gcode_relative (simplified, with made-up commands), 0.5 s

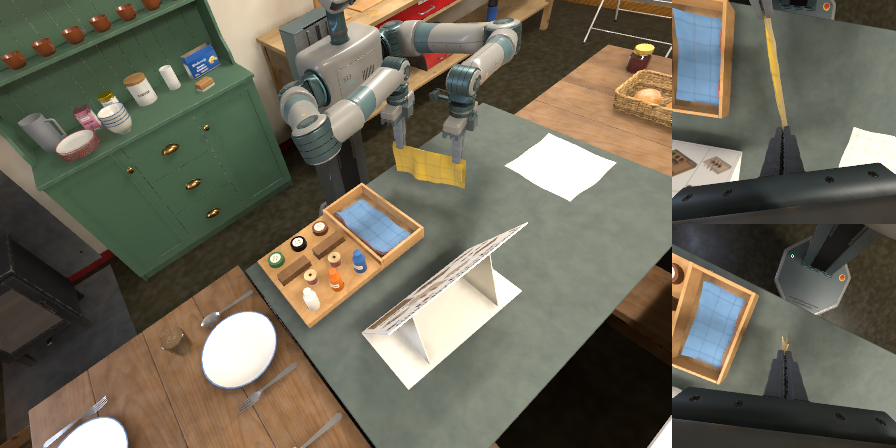R 396 -89 194, 0 1 -100, -22 98 1, 2. L 587 -44 194, 0 0 -100, -22 97 0, 2. Base. Camera 1099 -803 985, -58 32 -75, 65 73 -19

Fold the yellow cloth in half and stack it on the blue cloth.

T1 G91 G1 X-0.4 Y-0.2 Z0.1 A0.0 B0.0 C0.0 S2.9
T2 G91 G1 X0.1 Y-0.1 Z-0.1 A0.0 B0.0 C0.0 S3.2
M100 (base) 0.3 0.0 -12.7
